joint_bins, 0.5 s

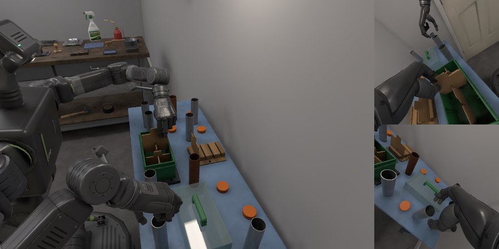R joints 103 89 -72 128 -94 76 -150, 407 -346 171, 0 0 -100, 98 17 0, 51, tips 15 13 124, 24 80 126, 6 80 125, -10 41 66, -22 39 59. L joints 98 32 -76 95 112 -64 -28, 475 -1 150, -4 -13 -99, -2 99 -13, 0, tips 15 -41 123, 24 -52 126, 6 -52 124, -10 -42 56, -22 -42 51. Torso joints 191. Base. Camera 398 -667 659, 21 79 -57, 97 -26 0

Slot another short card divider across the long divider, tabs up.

128 128 128 128 128 128 128 138 128 128 128 128 128 128 128 128 128 128 128 128 128 128 128 109 132 117 133 115 147 118 0 128 128 128 128 128 128 128 128 128 128 128 128 128 128 128 128 128 128 128
